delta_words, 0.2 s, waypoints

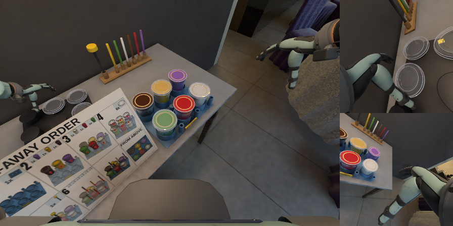R 288 257 311, 0 100 0, -25 0 97, 81, tips 9 -24 96, 19 102 98, 3 101 103. L -572 503 407, 0 100 0, -9 0 -100, 81, tips 13 22 97, 18 -101 97, 3 -101 98. Base. Head 0 52. Camera 584, 0 83 56, 100 0 0

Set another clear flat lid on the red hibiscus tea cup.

R right 0t500500500m500500500 L left 1 down 14t500500500i500500500m500500500 B500500500
